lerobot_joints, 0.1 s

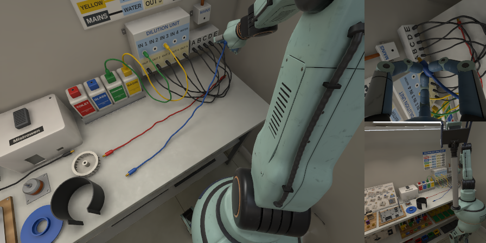R joints 39 14 115 -100 -17 -59, 493 -320 262, 67 -22 -71, -39 70 -59, 13, tips 0 -14 131, 15 7 132, -12 6 132. Torso joints 307. Base. Head -32 58. Camera 28 174 695, 45 -28 -85, -53 -85 0
{"j1.pos": 39.2, "j2.pos": 13.8, "j3.pos": 115.2, "j4.pos": -100.2, "j5.pos": -17.3, "j6.pos": -59.0, "grip.pos": 9, "thumb_x.pos": 0.0, "thumb_y.pos": -13.6, "thumb_z.pos": 131.1, "index_x.pos": 14.9, "index_y.pos": 6.8, "index_z.pos": 131.9, "middle_x.pos": -12.3, "middle_y.pos": 5.7, "middle_z.pos": 132.0, "t1.pos": 307.1, "forward.pos": 0.0, "left.pos": 0.0, "turn_left.pos": 0.0, "pan.pos": -31.9, "tilt.pos": 57.9}

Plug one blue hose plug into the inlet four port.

{"j1.pos": 38.4, "j2.pos": 14.4, "j3.pos": 112.9, "j4.pos": -97.2, "j5.pos": -26.9, "j6.pos": -67.1, "grip.pos": 0, "thumb_x.pos": 0.0, "thumb_y.pos": -12.5, "thumb_z.pos": 130.9, "index_x.pos": 2.9, "index_y.pos": 3.5, "index_z.pos": 123.9, "middle_x.pos": -0.5, "middle_y.pos": 4.3, "middle_z.pos": 124.0, "t1.pos": 307.1, "forward.pos": 0.2, "left.pos": 0.0, "turn_left.pos": 0.0, "pan.pos": -31.9, "tilt.pos": 57.9}
